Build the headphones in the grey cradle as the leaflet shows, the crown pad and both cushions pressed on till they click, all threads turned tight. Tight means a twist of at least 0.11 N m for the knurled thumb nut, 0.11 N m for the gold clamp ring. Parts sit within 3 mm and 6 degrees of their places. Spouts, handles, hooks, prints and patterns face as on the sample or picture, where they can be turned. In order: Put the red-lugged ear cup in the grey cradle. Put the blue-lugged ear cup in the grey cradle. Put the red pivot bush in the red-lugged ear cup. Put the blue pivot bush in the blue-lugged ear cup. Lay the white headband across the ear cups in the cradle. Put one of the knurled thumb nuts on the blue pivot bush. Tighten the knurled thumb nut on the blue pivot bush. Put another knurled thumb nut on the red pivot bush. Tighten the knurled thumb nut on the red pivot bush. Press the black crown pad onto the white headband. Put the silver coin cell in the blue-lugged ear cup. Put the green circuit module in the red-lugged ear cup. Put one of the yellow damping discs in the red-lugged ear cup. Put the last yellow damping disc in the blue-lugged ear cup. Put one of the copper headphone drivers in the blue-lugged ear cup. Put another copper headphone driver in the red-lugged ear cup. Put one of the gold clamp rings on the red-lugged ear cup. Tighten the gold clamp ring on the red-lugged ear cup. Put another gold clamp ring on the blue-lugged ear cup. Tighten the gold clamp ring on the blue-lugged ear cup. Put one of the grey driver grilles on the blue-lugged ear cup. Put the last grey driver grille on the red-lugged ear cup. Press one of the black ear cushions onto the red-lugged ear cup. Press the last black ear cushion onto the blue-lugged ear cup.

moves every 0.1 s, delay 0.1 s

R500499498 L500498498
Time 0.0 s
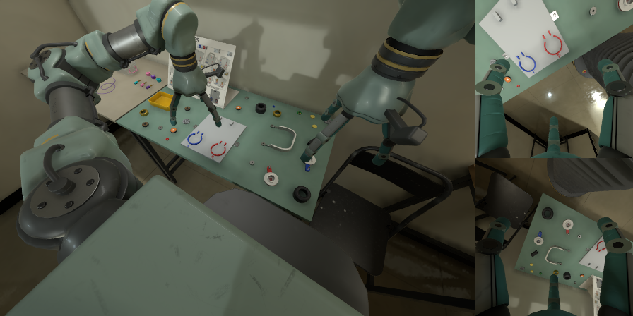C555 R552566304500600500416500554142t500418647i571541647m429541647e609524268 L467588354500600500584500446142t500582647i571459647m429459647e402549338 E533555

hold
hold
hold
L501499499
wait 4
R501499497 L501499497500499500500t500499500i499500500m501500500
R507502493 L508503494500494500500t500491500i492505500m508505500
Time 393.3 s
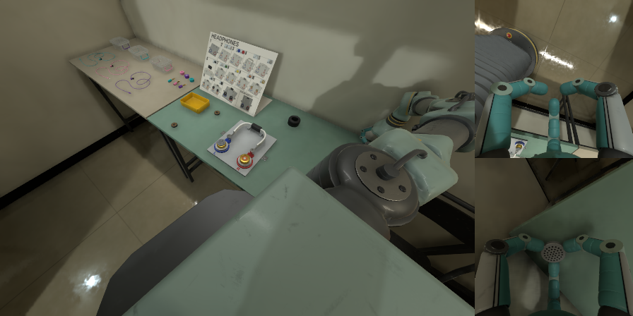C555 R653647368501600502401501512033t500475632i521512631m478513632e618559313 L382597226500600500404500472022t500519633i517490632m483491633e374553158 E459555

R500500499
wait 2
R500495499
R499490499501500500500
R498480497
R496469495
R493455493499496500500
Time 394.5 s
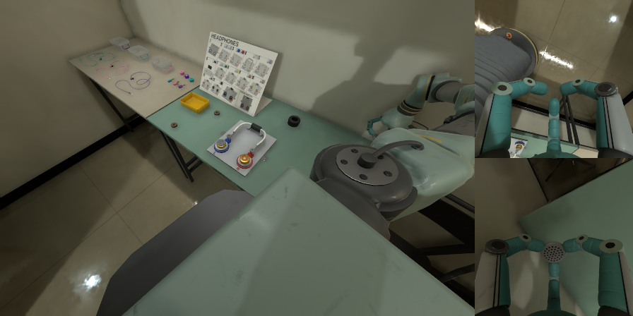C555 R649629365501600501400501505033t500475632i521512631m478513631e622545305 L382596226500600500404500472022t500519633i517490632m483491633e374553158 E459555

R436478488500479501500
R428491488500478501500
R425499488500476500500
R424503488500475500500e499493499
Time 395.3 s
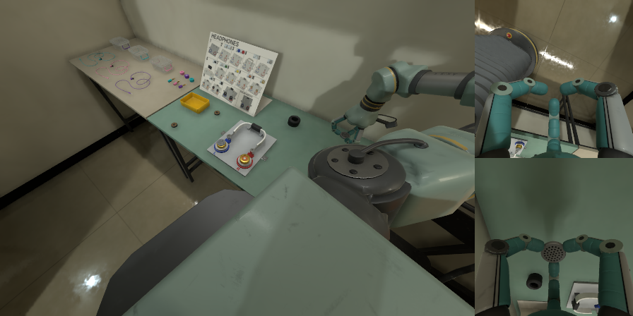C555 R604621358501600501412501453033t500475632i521512631m478513631e624535296 L382597226500600500404500472022t500519633i517490632m483491633e374553158 E459555

R424504489500472501500e490507531
R424503489500472501500e487509536
R425504489500472501500e484514541
R425504488500472500500e478519548
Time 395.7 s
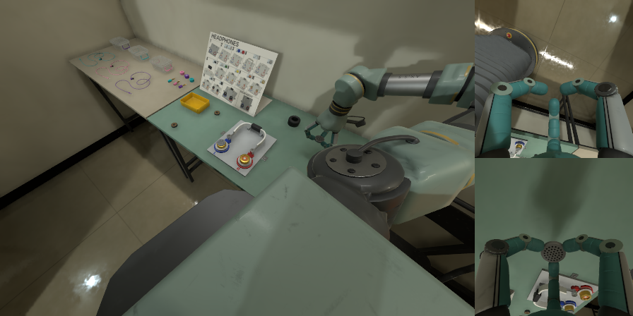C555 R578623355501600501432501427033t500475632i521511631m478512632e621536306 L382597226500600500404500472022t500519633i517490632m483491633e374553158 E459555

R425503488500473500500e473524552
R425503489500473501500e468529554
R425503489500474501500
R425504489500475501500
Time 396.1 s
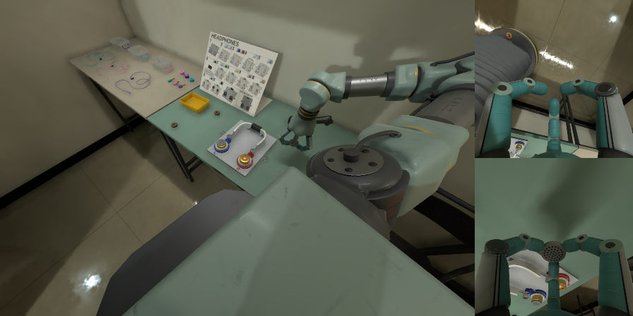C555 R552624351501600501459501409033t500475632i521511631m478512632e613543322 L382596226500600500404500472022t500519633i517490632m483491633e374553158 E459555

R425503488500476500500
R427503488500478500500
R431503488500479500500
R442502489500480501500
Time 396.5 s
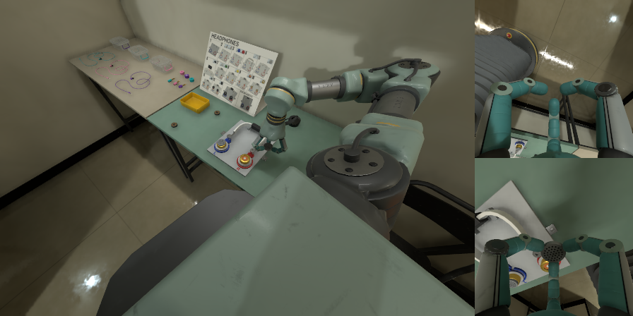C555 R527626347500600501487501401033t500475632i521511631m478512632e596556341 L382596226500600500404500472022t500519633i517490632m483491633e374553158 E459555

R455501490500482501500
R470500491500486500500
R481500493500491500500
R490500495500495500500
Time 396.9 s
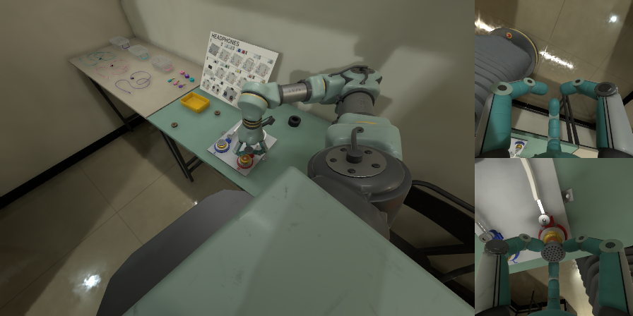C555 R510626344500600501509501400033t500475632i521511631m478512632e580564351 L382597226500600500404500472022t500519633i517490632m483491633e375553157 E459555

hold
hold
hold
hold
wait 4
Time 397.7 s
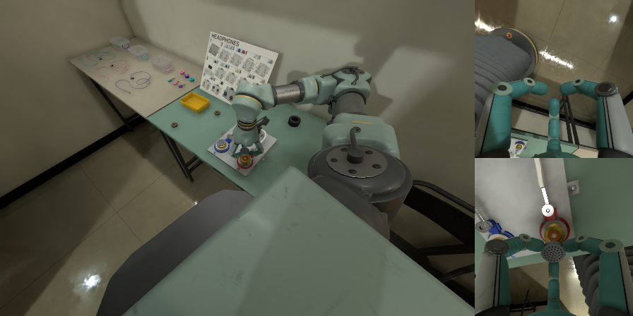C555 R507627343500600500513500401033t500475632i521511631m478512632e576565353 L382596226500600500404500472022t500519633i517490632m483491633e375553157 E459555

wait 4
R502499500
hold
hold
hold
R502509500
R503519500
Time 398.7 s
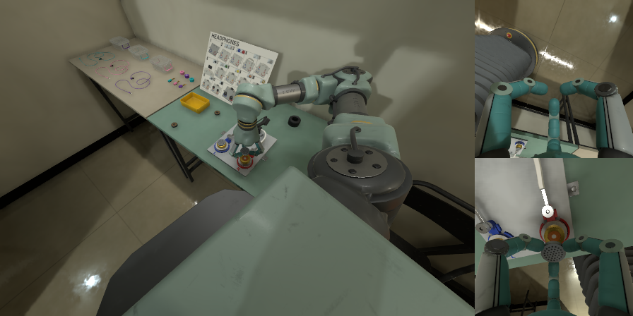C555 R507627343500600500513500401033t500475632i521511631m478512632e577565352 L382596226500600500404500472022t500519633i517490632m483491633e375553158 E459555

R504525500499500500500
R503523499
R502517499
R501511499e498503500
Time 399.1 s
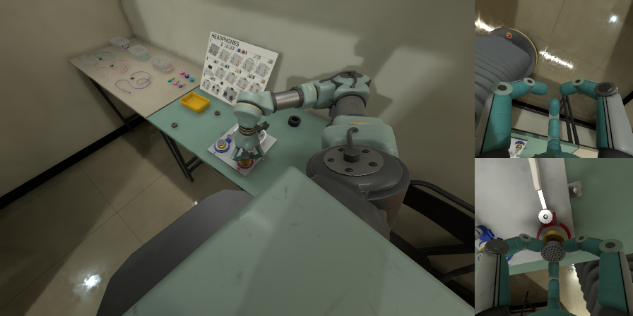C555 R508634343500600500513500401033t500475632i521511631m478512632e577568352 L382596226500600500404500472022t500519633i517490632m483491633e375553158 E459555

R500506500t500505497m506494497e498500501
R501504500
hold
R501502500
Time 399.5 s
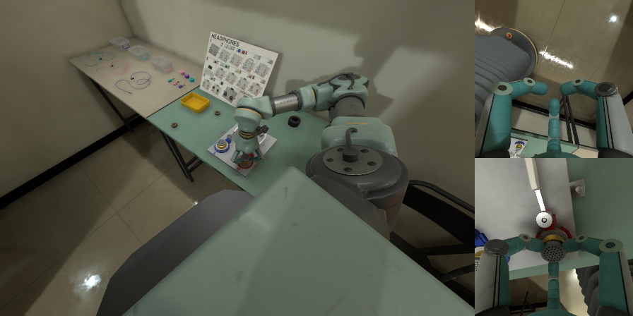C555 R508637343500600500513500401033t500475632i521511631m478512632e577569352 L382597226500600500404500472022t500519633i517490632m483491633e375553158 E459555

hold
hold
R501499500
hold
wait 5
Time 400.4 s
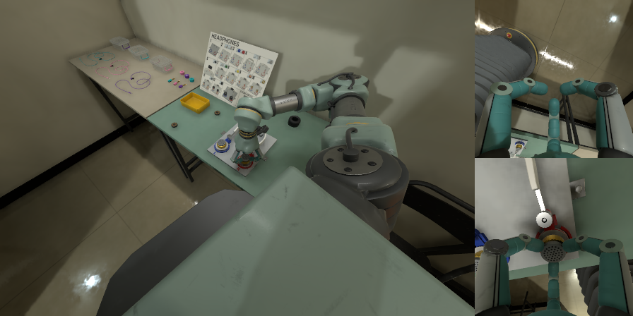C555 R508637343500600500513500401033t500475631i521511631m478512632e577568352 L382597226500600500404500472022t500519633i517490632m483491633e375553158 E459555

hold
Rt500503499i495498498m504496498
Rt500501500i499499500m501499500
Rt500499500i501500500m499500500
Rt500498500i502501500m498501500
Rt500497500i503502500m497502500
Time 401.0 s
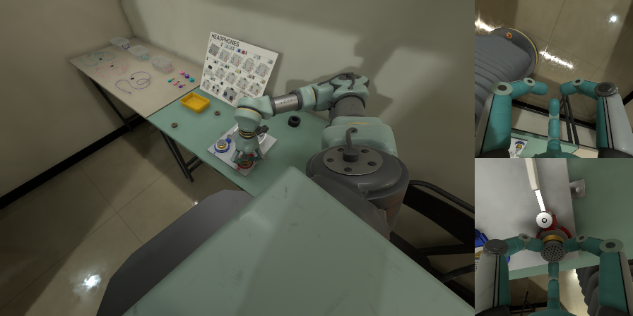C555 R508637343500600500513500401034t500474632i521512632m478512632e577568352 L382597226500600500404500472022t500519633i517490632m483491633e375553158 E459555

Rt500497499m497502500
Rm497502501
Ri501501500m497502501
Rt500499500
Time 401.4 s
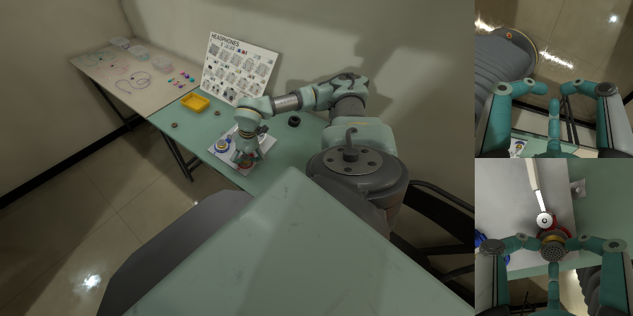C555 R508637343500600500513500401040t500471631i524513632m476513631e577568351 L382597226500600500404500472022t500519633i517490632m483491633e375553158 E459555

Rm497502501
Ri501500500m498501501
Rt500500501i501501500
hold
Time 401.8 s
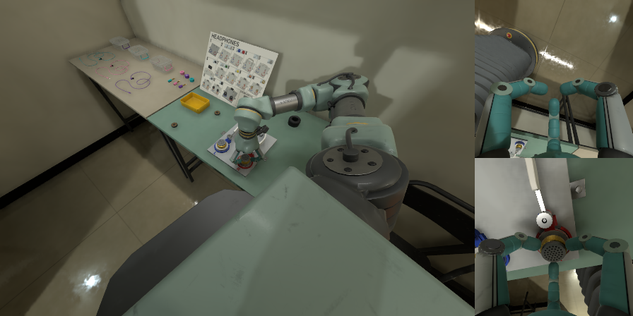C555 R508637343500600500513500401044t500470632i525514632m473515632e577569351 L382597226500600500404500472022t500519633i517490632m483491633e375553157 E459555

Rt500500501i501501500
R501497499m501500500
R501490499
R501481499
R500467499
R500459499
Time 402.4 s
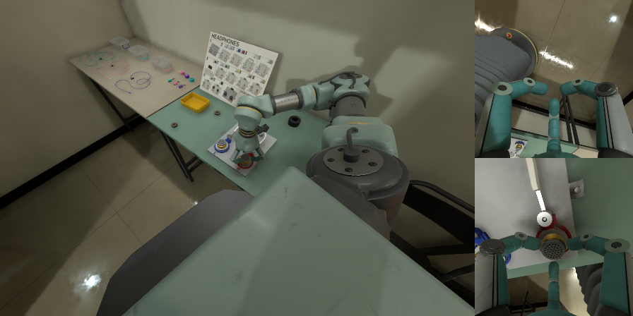C555 R508635343500600500513500401044t500470632i526515632m474515632e577567352 L382597226500600500404500472022t500519633i517490632m483491633e375553157 E459555

R500460500
R501469499
R501481500
hold
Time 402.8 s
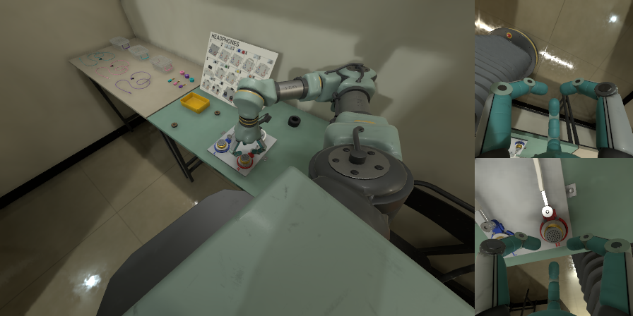C555 R508623343500600500513500401044t500470632i526515632m474515632e578563352 L382597226500600500404500472022t500519633i517490632m483491633e375553158 E459555

hold
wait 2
Rt500497503i503502503m497501503
Rt500486511i513508511m487507511
Rt500470515i529517516m471517516
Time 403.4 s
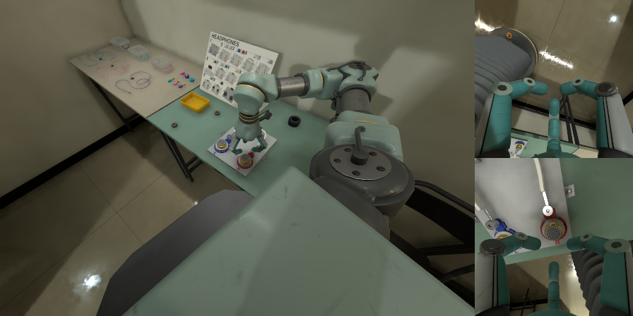C555 R508621343500600500513500401045t500469633i526515633m473515633e578562352 L382597226500600500404500472022t500519633i517490632m483491633e375553157 E459555

Rt500458511i538522511m462522511
Rt500463504i528516505
Rt500477499i519511499m481511499
R501499499t500490498m492505498
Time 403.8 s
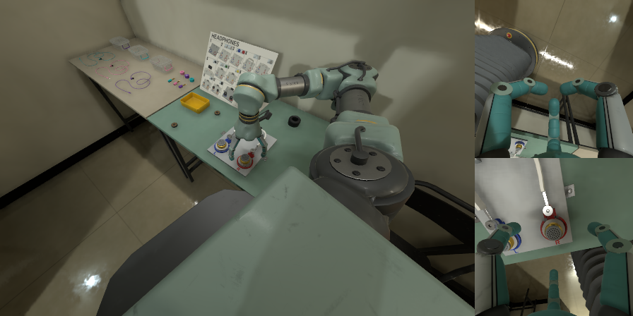C555 R508621343500600500513500401128t500428648i562536648m437536648e578562352 L382597226500600500404500472022t500519633i517490632m483491633e375553157 E459555

hold
Rt500500499
R505499503t500514500i492495500m507496500
R512499509501500500500i490494500m510494500
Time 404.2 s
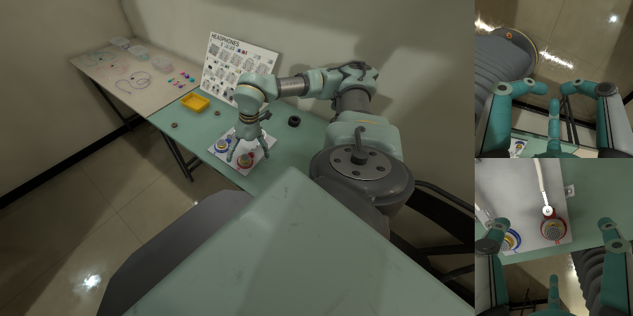C555 R508621343500600500513500401142t500419646i571541647m430541647e578562352 L382597226500600500404500472022t500519633i517490632m483491633e375553157 E459555

R523498521t500512500i491495499m510494500
R535497532t500506500i492495499m509495500
R546497541t500504500i491495500m510495500
R553497547t500504500i490494500m510494500
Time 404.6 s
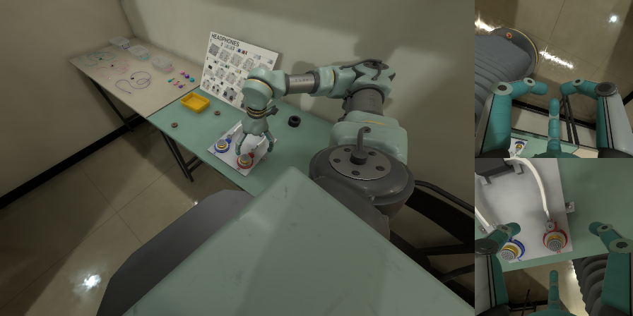C555 R516620351500600500513500401117t500434647i558534647m442533647e585559349 L382597226500600500404500472022t500519633i517490632m483491633e375553157 E459555

R556497550t500505500i490494500m509494500
R557496552t500506500i490494500m509494500
R557496552t500507500i490494500m510494500
R557496552t500508500i490494500m510495500
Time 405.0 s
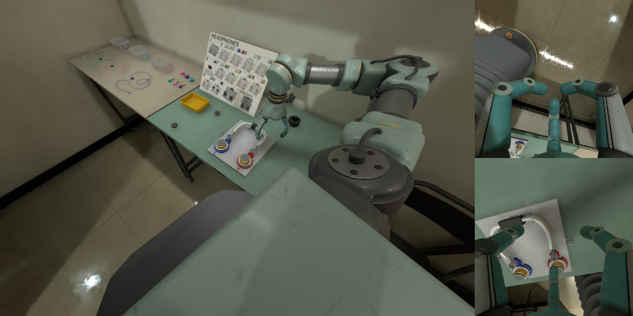C555 R534620368500600500513500401095t500441647i546527647m454526647e597554340 L382597226500600500404500472022t500519633i517490632m483491633e375553158 E459555

R557497551t500508500i496498500m504498500
R557496551t500508500i496498500m504498500
R556496550t500508500i497499500
R554496549501499500500t500500499
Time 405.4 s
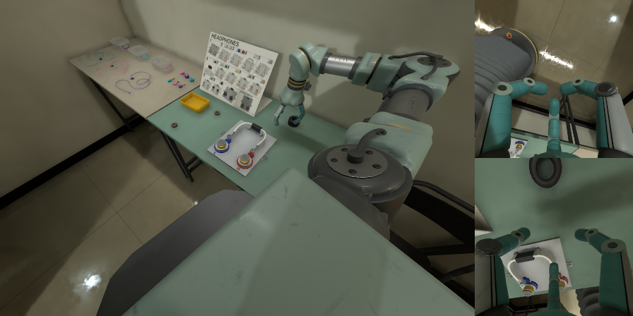C555 R554619386500600500513500401078t500450647i540523647m461523647e602551336 L382597226500600500404500472022t500519633i517490632m483491633e374553158 E459555

R548497543t500504500i492495499m508495499
R539497535t500504500i499499500m501499500
R528497525t500505500i496498499m504498499
R518498516i503502500m497502500
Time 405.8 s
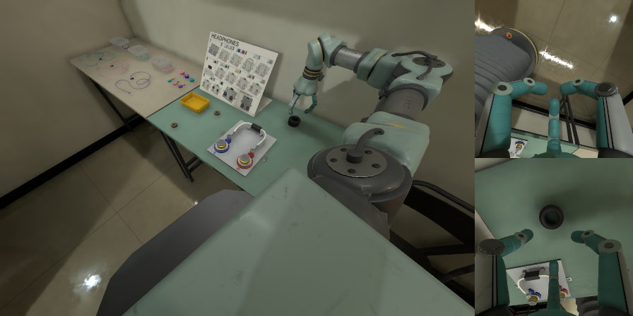C555 R569618401499600500514500401067t500455647i535520646m465520647e601552337 L382597226500600500404500472022t500519633i517490632m483491633e374553157 E459555

R510498509
hold
hold
hold
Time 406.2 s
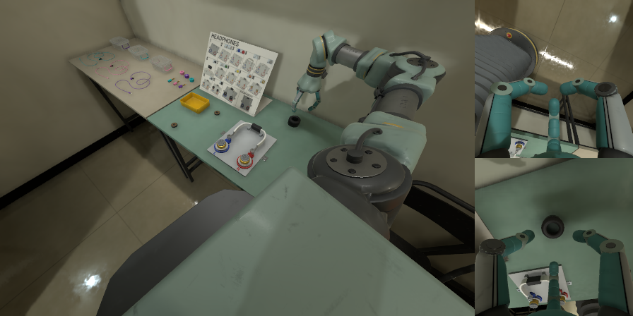C555 R573618404500600500514501401070t500457646i537522646m463522646e599553338 L382597226500600500404500472022t500519633i517490632m483491633e374553157 E459555

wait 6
R500498498
hold
hold
R500498499
hold
hold
R500503499
R500511499499500500500
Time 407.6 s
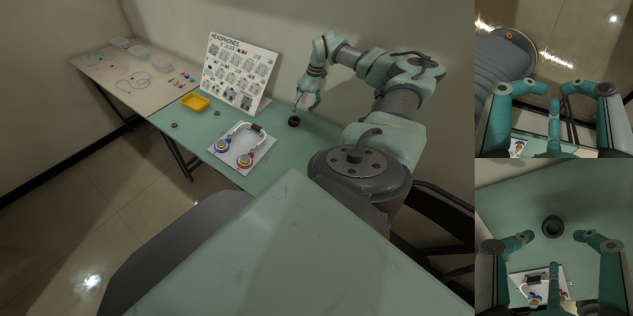C555 R573618404500600501514501401070t500457646i537522646m463522646e599553338 L382597226500600500404500472022t500519633i517490632m483491633e374553157 E459555

R499522500
R499532501
R499536500
R500534499
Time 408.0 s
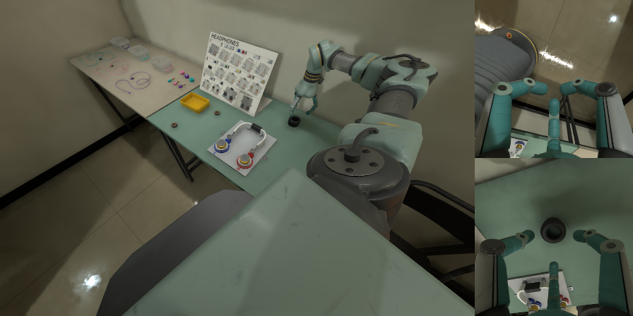C555 R573626405500600499514499401070t500457646i537522646m463522646e597554340 L382597226500600500404500472022t500519633i517490632m483491633e374553157 E459555

R499527499
R500521499
R500517499
R500515498
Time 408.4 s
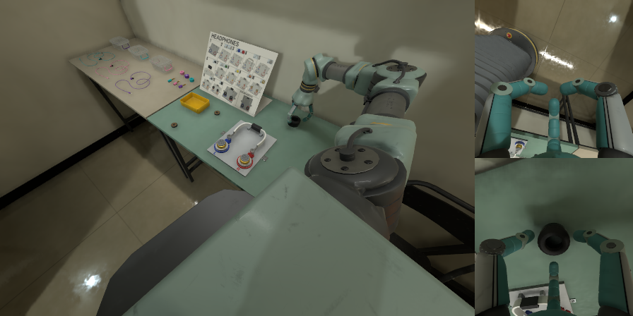C555 R572636405500600499514499401070t500457646i537522646m463522646e596557341 L382597226500600500404500472022t500519633i517490632m483491633e374553157 E459555

R500511499
hold
hold
hold
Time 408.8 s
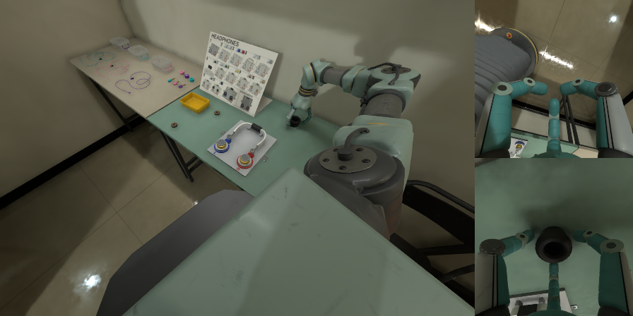C555 R572640405500600499514499401070t500457646i537522646m463522646e595559342 L382597226500600500404500472022t500519633i517490632m483491633e374553157 E459555

Rm501500500
Rt500505500i496497500m504498500
hold
Rt500505500m504497500
Rt500505500i496498500m504497500
Rt500505500i496498500m504497500
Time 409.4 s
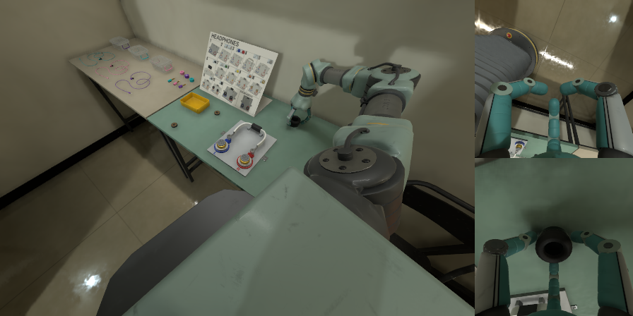C555 R572640405500600500514500401061t500462647i534519646m466519647e595559342 L382597226500600500404500472022t500519633i517490632m483491633e374553157 E459555

Rt500505500i496498500m504498500
Rt500505500i496498500m504498500
Rt500501500i499499500m501499500
Rt500501499i497498499m503498499
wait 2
Rt500502500i498499500
hold
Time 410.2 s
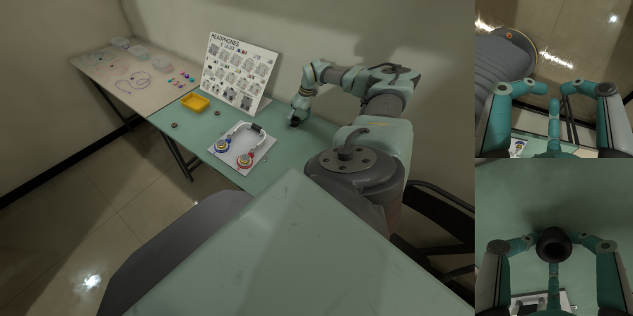C555 R572640405500600500514500401054t500465646i531517646m470517646e595559342 L382597226500600500404500472022t500519633i517490632m483491633e374553157 E459555

hold
hold
R500494498
R500488499
R500477499
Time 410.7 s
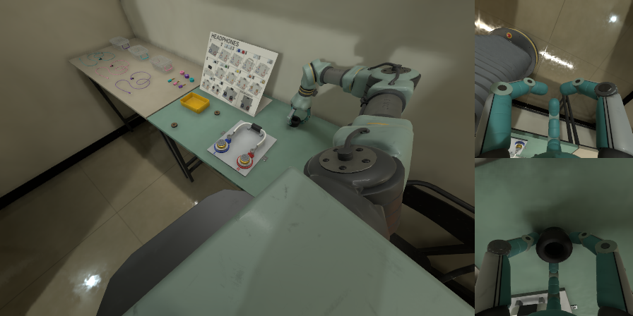C555 R572640405500600499514500401054t500466647i531518647m470517646e595559342 L382597226500600500404500472022t500519633i517490632m483491633e374553157 E459555

R500466499
R499453498500498499500
R495443496500495499500
R486440492500492500500
